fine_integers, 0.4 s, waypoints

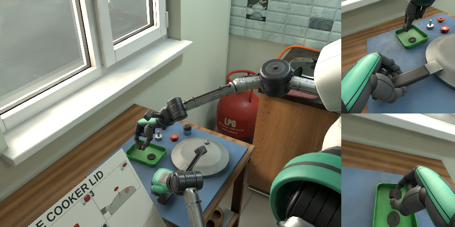R 690 70 60, 10 35 -93, 98 -18 4, 11, tips 15 29 124, 16 65 125, 6 45 62, -10 43 56, -22 42 51. L 477 145 45, 9 -40 -91, -99 -12 -4, 26, tips 15 -25 124, 21 -66 126, 4 -66 125, -12 -65 122, -28 -64 109. Base. Camera -2 690 819, 54 -62 -56, -76 -64 -3
69017,6966,6037,-22207,-18576,-4584,1131,1540,2890,12364,1555,6511,12464,613,4530,6242,-1010,4273,5579,-2171,4157,5102,47673,14504,4485,21261,-18969,4958,2606,1548,-2502,12430,2078,-6618,12569,432,-6598,12510,-1234,-6543,12155,-2784,-6443,10925,0,0,0

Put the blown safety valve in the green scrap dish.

69006,7040,3833,-22200,-18589,-4583,0,1640,4090,12064,1656,5311,12164,614,4533,6235,-950,4154,5668,-2130,4154,5104,47663,14526,4496,21352,-18878,4942,1166,1627,-5711,11228,2081,-5003,12039,411,-5820,12231,-1180,-6149,12007,-2827,-6169,10840,-5,25,0
